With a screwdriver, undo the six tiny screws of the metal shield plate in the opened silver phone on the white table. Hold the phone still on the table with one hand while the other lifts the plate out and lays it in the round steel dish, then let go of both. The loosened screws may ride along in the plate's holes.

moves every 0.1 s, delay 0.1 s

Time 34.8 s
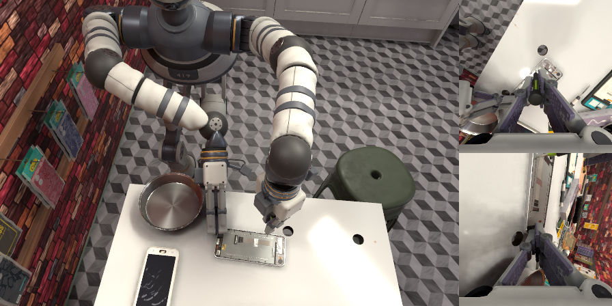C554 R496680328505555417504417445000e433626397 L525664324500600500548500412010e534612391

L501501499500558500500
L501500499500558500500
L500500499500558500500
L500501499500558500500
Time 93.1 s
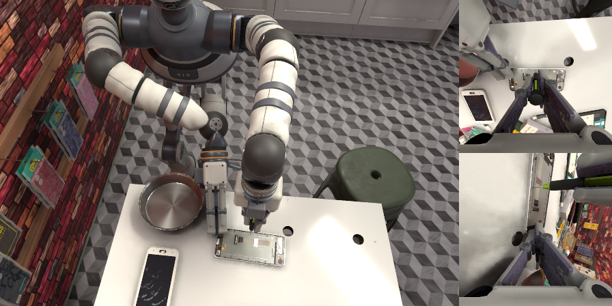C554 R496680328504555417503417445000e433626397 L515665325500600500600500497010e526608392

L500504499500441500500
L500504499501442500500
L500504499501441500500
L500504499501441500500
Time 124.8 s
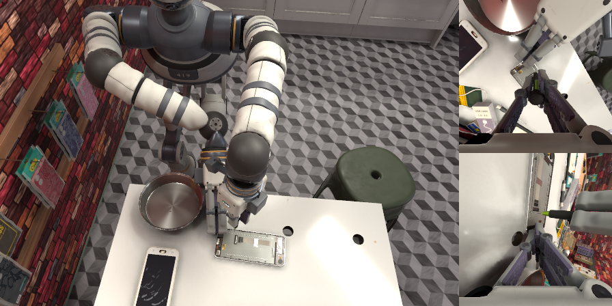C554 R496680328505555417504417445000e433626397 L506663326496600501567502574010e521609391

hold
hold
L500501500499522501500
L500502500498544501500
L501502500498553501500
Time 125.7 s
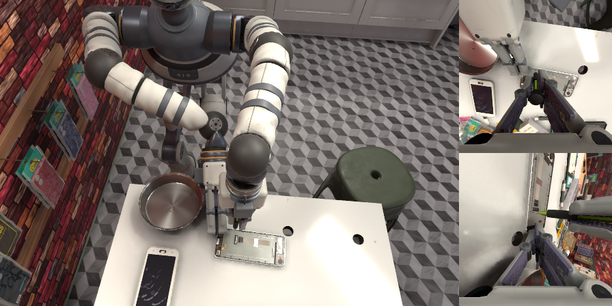C554 R496680328505555417504417445000e433626397 L506664326496600502600505496010e523610391

L501500500497555501500e508501499
L501500500498554501500
L501501500498554501500
L500500499498554501500
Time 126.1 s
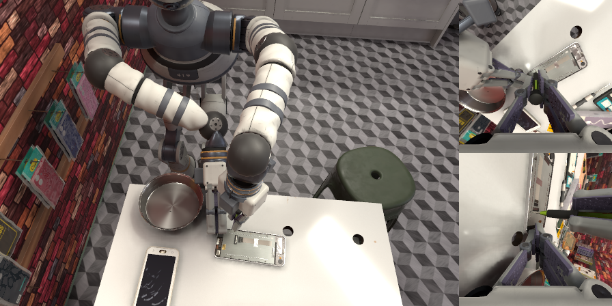C554 R496680328505555417504417445000e433626397 L507664326496600501567504426010e526610391

L500500499498555501500
L501501499497555500500
L501501500497555500500
L500500500498555501500
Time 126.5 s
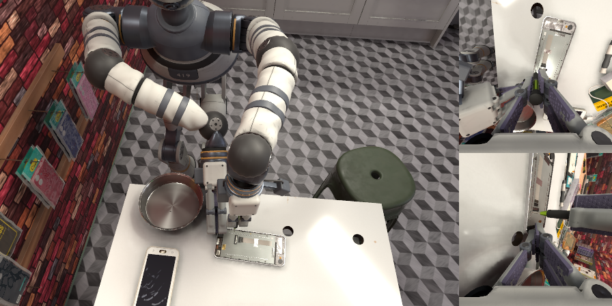C554 R496680328505555417504417445000e433626397 L507664326496600501497501400010e527611390

L500500499498555501500
L500500498498554501500
L500501499498555501500
L500501499498554501500e504506498
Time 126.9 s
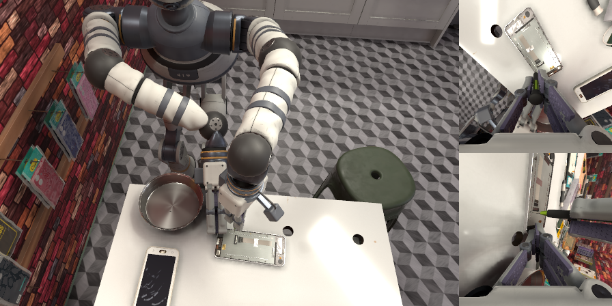C554 R496680328505555417504417445000e433626397 L507664326496600501427498432010e528613390

L500501499498551501500
L500502499498533500500
L500503500499513500500
L500503500
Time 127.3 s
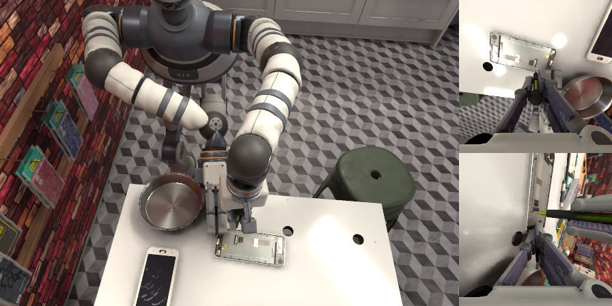C554 R496680328505555417504417445000e433626397 L507665326496600502400496491010e529614389

L501504499
L500504499
hold
hold
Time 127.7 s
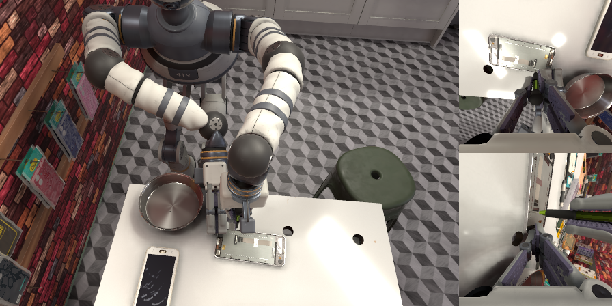C554 R496680328505555417503417445000e433626397 L507665326495600501400495494010e530614389

hold
hold
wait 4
L500504499501478499500
L500504499502455499500
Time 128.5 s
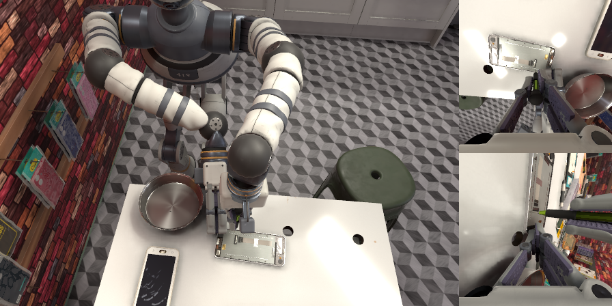C554 R496680328505555417504417445000e433626397 L507665326496600501400496491010e530614389

L500504500503444499500
L500504500503443499500
L500504500503443499500
L500504500503443499500
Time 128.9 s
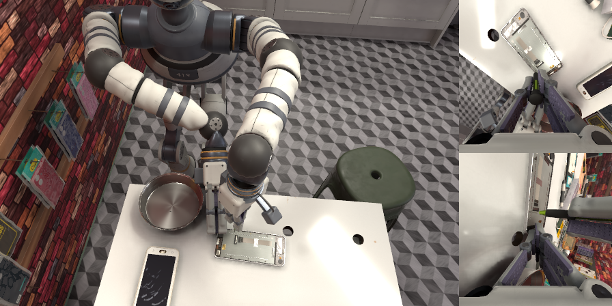C554 R496680328505555417503417445000e433626397 L507665326496600501434498425010e528613390

L499504500503443499500
L499504500503443499500e498499500
L499504499503443499500e498500500
L499504499503442499500e496499501
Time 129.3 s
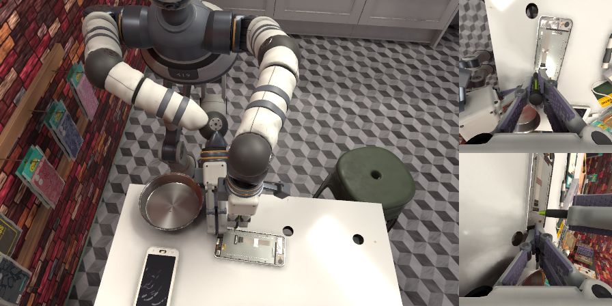C554 R496680328505555417503417445000e433626397 L507665326496600501508501400010e527611390

L499504499503442499500e496498502
L499504499503443499500e496499501
L499504499503443499500
L499504499503443499500
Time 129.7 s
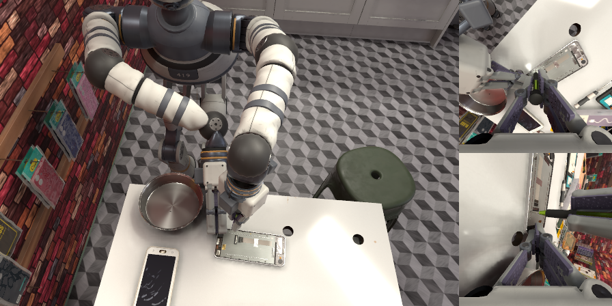C554 R496680328504555417503417445000e433626397 L507665326496600502577504437010e526611391

L499504499502443499500
L499504499502443499500
L500504498503442499500
L500504498503442499500
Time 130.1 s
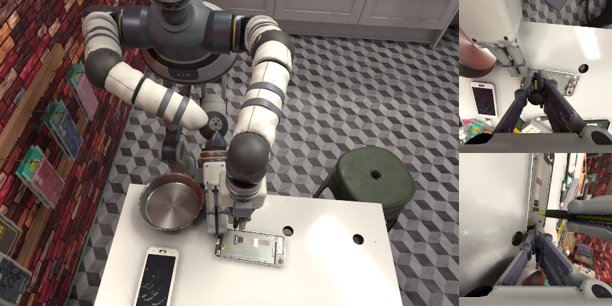C554 R496680328504555417503417445000e433626397 L506665326496600501599504512010e524609391

L500504498503443499500
L500504498502443499500
L500504498502442499500
L500504498502443498500
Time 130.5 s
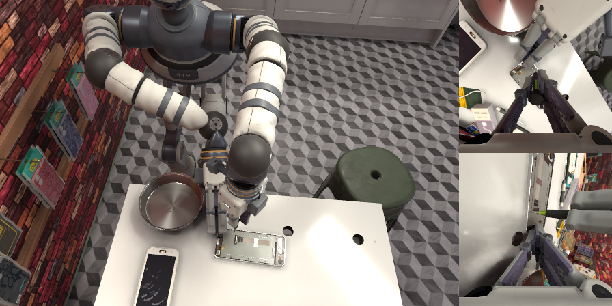C554 R496680328504555417503417445000e433626397 L506665326495600501561502580010e521609391

L500504498503443499500
L501504499503443499500e497501500
L501504499502443499500e498498501
L501504499502443498500e497499501
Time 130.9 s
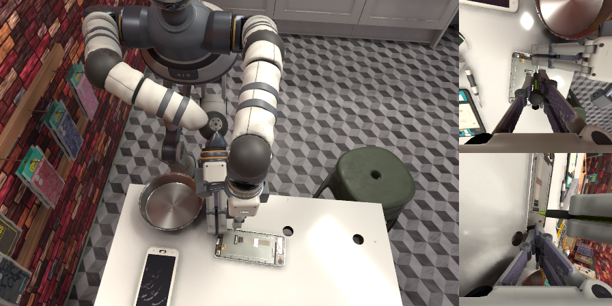C554 R496680328504555417503417445000e433626397 L507665326495600501485498599010e519609391

L501504499503443498500e495501500
L501504499503446499500
L501501499501465499500
L500499499500489499500
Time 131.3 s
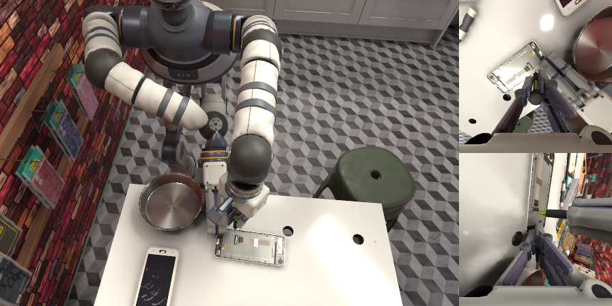C554 R496680328504555417503417445000e433626397 L507665326495600501422495562010e518609392

L500499499499520499500
L499499499499543501500
L500500500498554501500
L500500500498557501500
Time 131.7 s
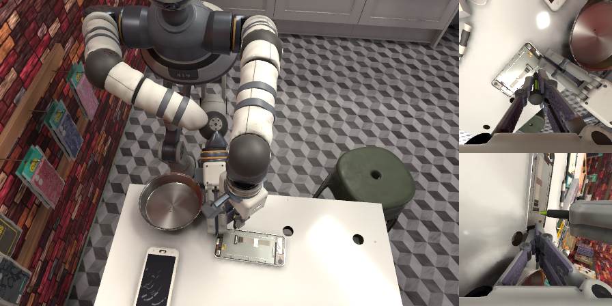C554 R496680328504555417503417445000e433626397 L507664326496600502448497585010e518609392

L499500500498557501500
L499500499498558501500
L499501500498557501500
L499501500498558501500
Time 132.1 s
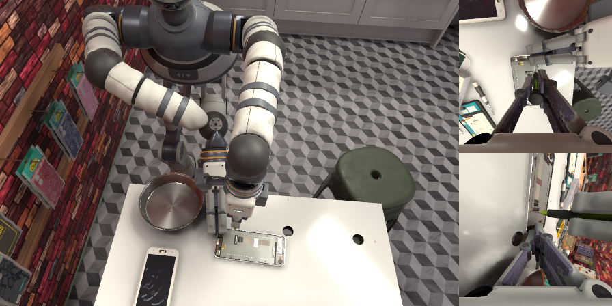C554 R496680328505555417504417445000e433626397 L506664326496600501527500596010e519609391

L500501500498557501500
L500501500498558501500
L500500501498558501500
L500500501497558501500
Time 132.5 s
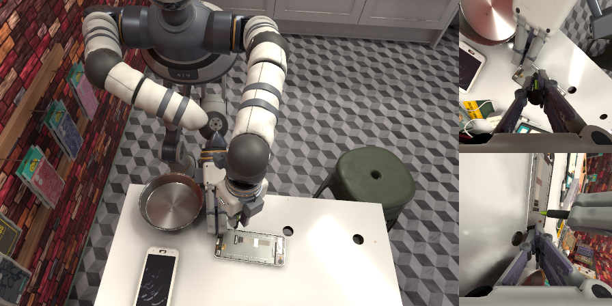C554 R496680328505555417504417445000e433626397 L506664326496600502589503545010e521610391

L501500500497557501500
L501501500498557501500
L500501500498558501500
L500500500498557501500e507504498
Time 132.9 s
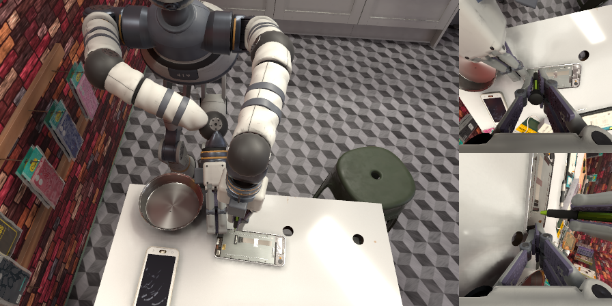C554 R496680328505555417504417445000e433626397 L506664326496600501594505465010e524609391

L501500500498558501500
L501500499497557501500
L500501499497558501500
L500501499498557501500
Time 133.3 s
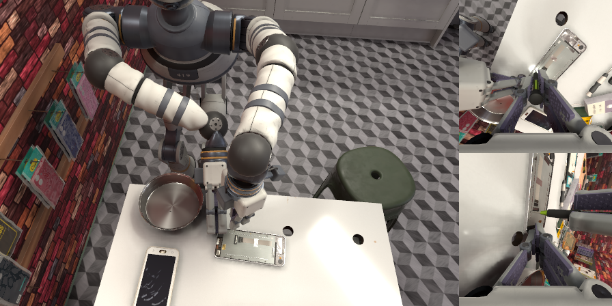C554 R496680328505555417504417445000e433626397 L507664326495600501528502404010e527611391

L501501499498557500500
L501500500497558500500
L500500499497558501500
L500500499498557501500
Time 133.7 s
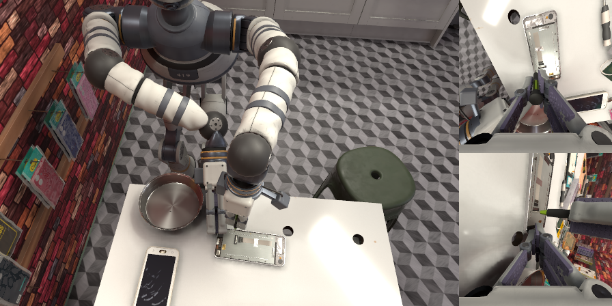C554 R496680328505555417504417445000e433626397 L507664326496600501458499409010e527612390

L500501499498557501500
L500501499498558501500
L500501499498558501500
L500501499498554501500e503506498
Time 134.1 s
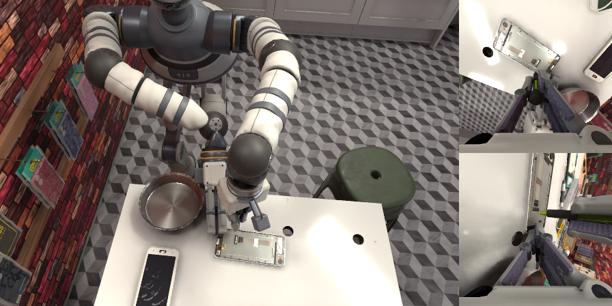C554 R496680328505555417504417445000e433626397 L507664326496600502405497469010e528613390

L500502499498535501500
L500503499499514500500
L500503499
L500504499
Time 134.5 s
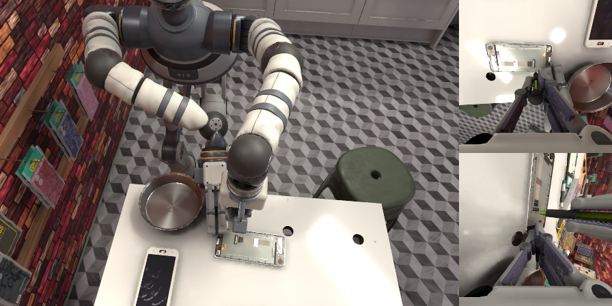C554 R496680328505555417504417445000e433626397 L507664326496600501401496511010e529614389

hold
hold
hold
L500504499501477500500
L500504500502454499500
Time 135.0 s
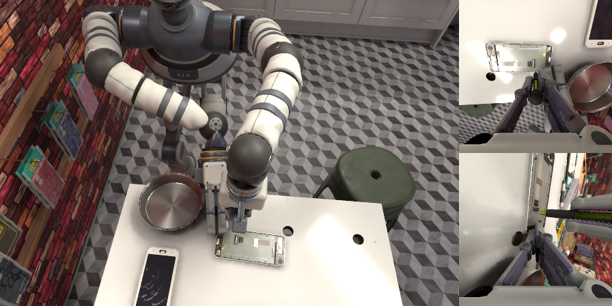C554 R496680328505555417504417445000e433626397 L507665326496600501401496511010e529614389

L500504500503442499500
L500504500503441499500
L500504500503441499500
L499504500503441499500
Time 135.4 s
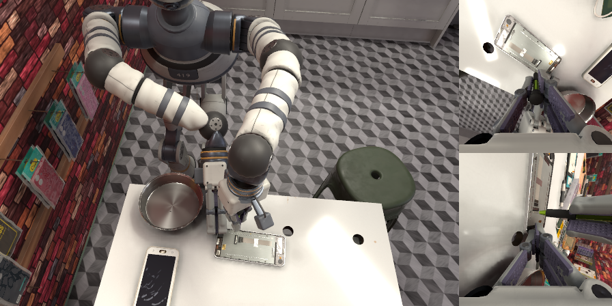C554 R496680328505555417504417445000e433626397 L507665326495600501418497443010e529613390

L499504500503441499500
L499504499503441499500e498500500
L499504499503442499500
L499504499503441499500
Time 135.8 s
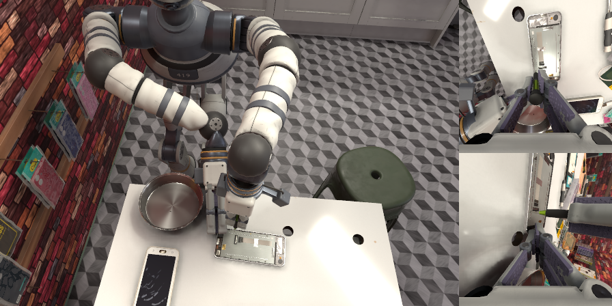C554 R496680328505555417503417445000e433626397 L507664326496600501485501401010e527612390

L499504499502440499500
L499504499502440499500
L499504499503442499500
L499504498503442499500
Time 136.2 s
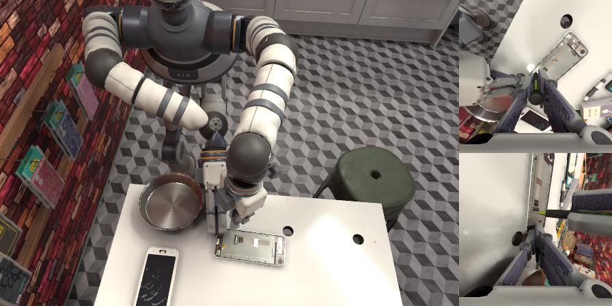C554 R496680328504555417503417445000e433626397 L507664326496600501563504422010e526610391

L499504498503442499500
L500504498502441499500
L500504498502441499500
L500504498502441498500
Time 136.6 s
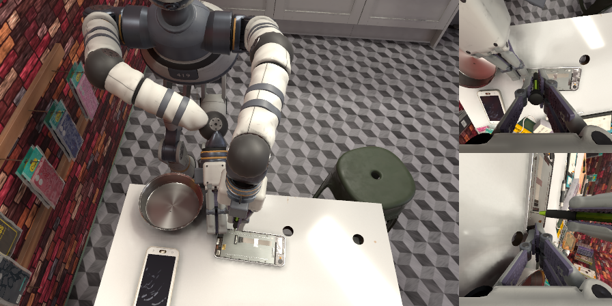C554 R496680328504555417503417445000e433626397 L506664326495600502600505493010e523610391

L500504498503441499500
L500504498502440499500e498499500
L500504498502440499500
L500504498502441499500
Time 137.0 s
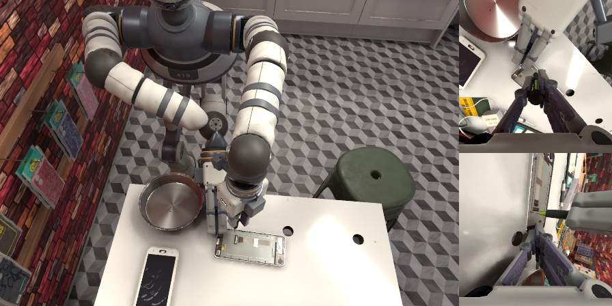C554 R496680328504555417503417445000e433626397 L506664326496600501573502569010e521609391

L501504498503441499500
L501504499503441499500
L501504499502442499500
L501504499502441498500
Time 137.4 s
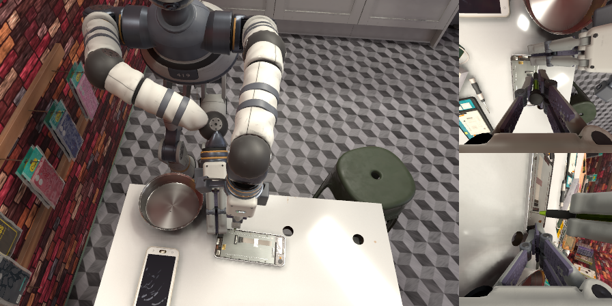C554 R496680328504555417503417445000e433626397 L507664326495600501489498599010e519608392

L501504499503441499500
L500504499503445499500
L500501499502464499500
L500499499501489499500
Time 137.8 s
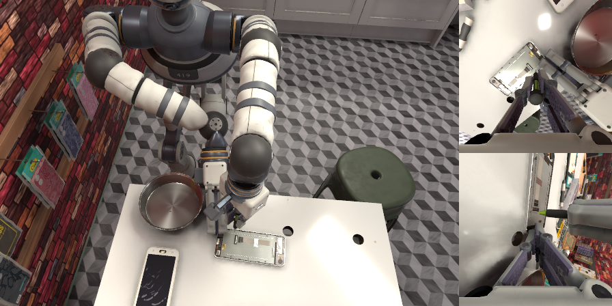C554 R496680328504555417503417445000e433626397 L507664326495600501427495569010e517608392

L500499499499520500500
L500499499498543501500
L499500500498555501500
L499500500498557501500
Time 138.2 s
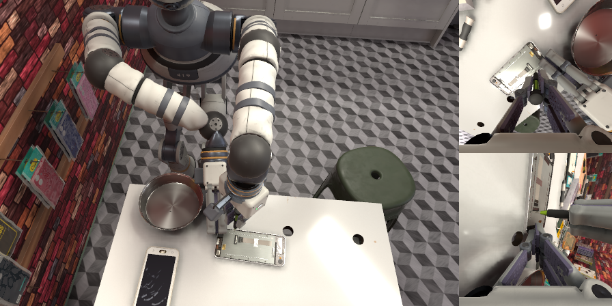C554 R496680328504555417503417445000e433626397 L507664326496600501441496581010e517609392

L500500500497557501500
L500500499497557501500
L500500500498558501500
L500501500498557501500e508503498
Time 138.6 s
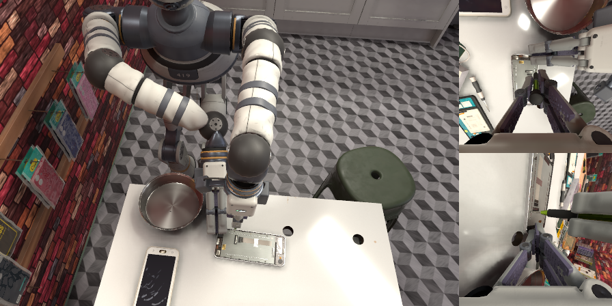C554 R496680328504555417504417445000e433626397 L506664326496600501519500598010e519608392

L500501500498558501500
L499501500498558501500
L500500500498557500500
L500501501498557501500
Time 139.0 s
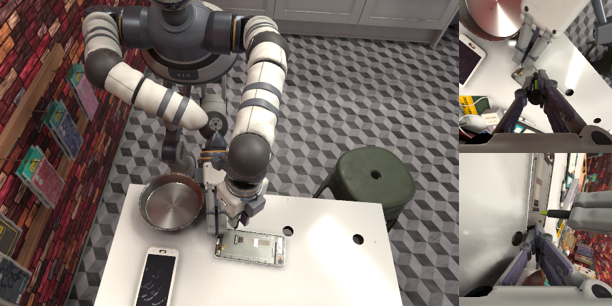C554 R496680328505555417503417445000e433626397 L506664326496600502589503545010e522610391

L500501501498558501500
L501501500498557501500
L501500500497558501500
L500500500497558501500
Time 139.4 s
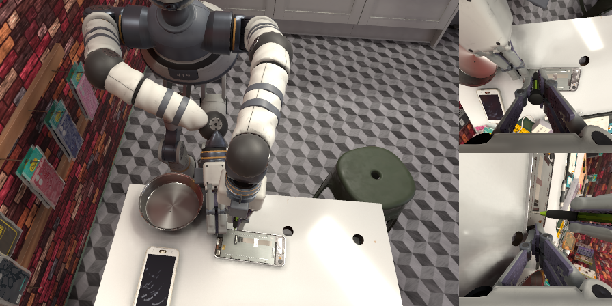C554 R496680328505555417504417445000e433626397 L506664326496600502597504475010e523610391

L500500500497558501500
L501500499498558501500
L501500499498558501500
L501500499498558501500
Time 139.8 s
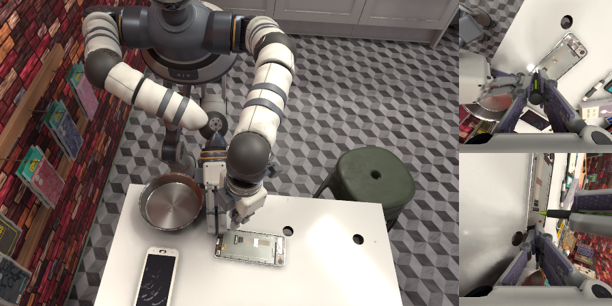C554 R496680328505555417504417445000e433626397 L507664326496600501548503412010e525610391

L500501500497557501500e507503497
L500501499497557501500
L500500499497557501500
L501500499498557500500
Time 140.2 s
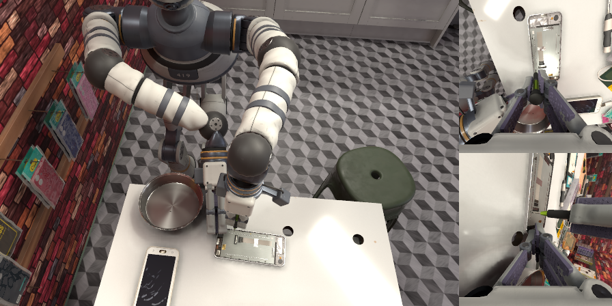C554 R496680328505555417504417445000e433626397 L507664326496600501467500406010e527612390

L501501499498558500500
L500501499498557501500
L500501499498558501500
L500501499497554501500
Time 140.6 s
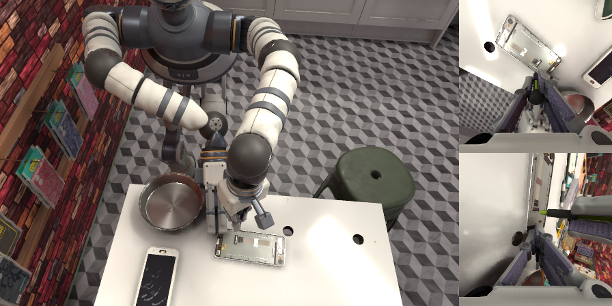C554 R496680328505555417504417445000e433626397 L507664326496600502409497459010e528613389

L500502499498534501500
L500502499500513501500
L500503499
L499504500500500500500
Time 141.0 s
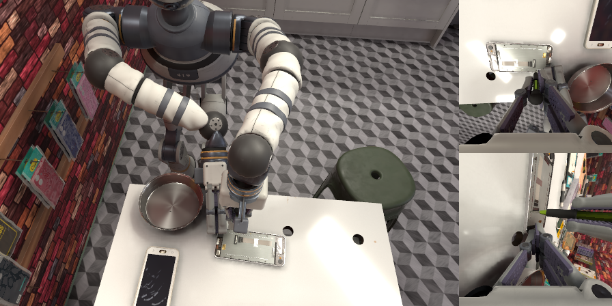C554 R496680328505555417504417445000e433626397 L507664326496600501401495510010e529614389

hold
hold
L500504499
hold
